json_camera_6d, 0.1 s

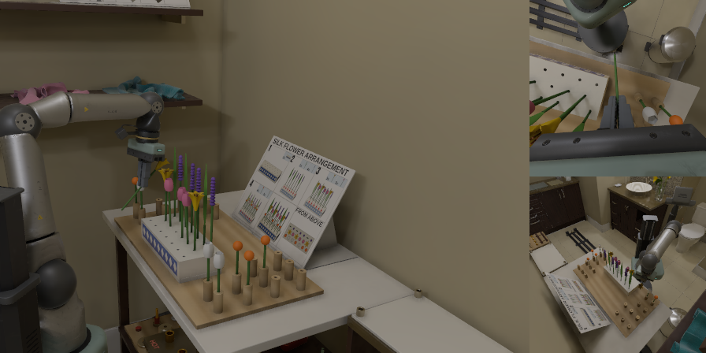R -352 17 1516, -13 97 19, -78 -22 58, 3. Camera 670, 4 -95 -31
{"arm": {"position": [-0.352, 0.017, 1.516], "rotation": [-0.605, 0.075, -0.793, -0.785, -0.225, 0.577], "gripper": 0.003}}

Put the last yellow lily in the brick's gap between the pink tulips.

{"arm": {"position": [-0.349, 0.004, 1.490], "rotation": [-0.612, 0.234, -0.756, -0.791, -0.218, 0.572], "gripper": 0.000}}
